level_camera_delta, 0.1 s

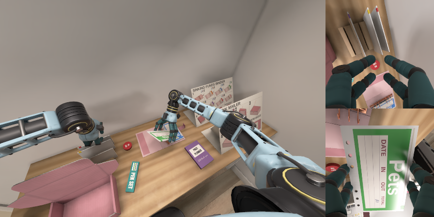R 10 522 350, -29 77 -57, 70 -23 -67, 100, tips 19 -58 132, 19 58 132, -19 58 132, -19 -58 132. L -302 430 281, -23 92 32, -16 -36 92, 14, tips 18 15 131, 19 -15 131, -19 -15 131, -19 15 131. Base. Camera 1484, 0 68 73, 100 0 0

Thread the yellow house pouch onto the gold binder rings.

R536536499514480505485t500512502i500478503m500479503r500521503 L456515503487485486499i500500500m500500500r500500500 B500500500
